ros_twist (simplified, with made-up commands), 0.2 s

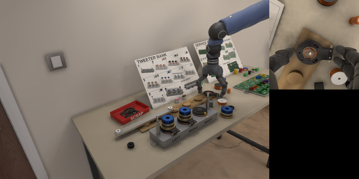R 747 -357 890, -1 0 -100, -97 -25 0, 100, tips 0 -62 177, 15 60 178, -15 60 178. Base. Camera 296 594 1382, 71 -58 -40, -66 -74 -11

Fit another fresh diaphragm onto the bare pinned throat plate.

twist: {linear: {x: -0.001, y: -0.002, z: -0.003}, angular: {x: 0.00, y: 0.00, z: 0.00}}
gripper: {position: 0.087}
thumb: {thumb_x: 0.000, thumb_y: 0.026, thumb_z: 0.000}
index: {index_x: 0.000, index_y: -0.049, index_z: 0.000}
middle: {middle_x: 0.000, middle_y: -0.027, middle_z: 0.000}
cmd_vel: {linear: {x: 0.000, y: 0.000}, angular: {z: 0.00}}
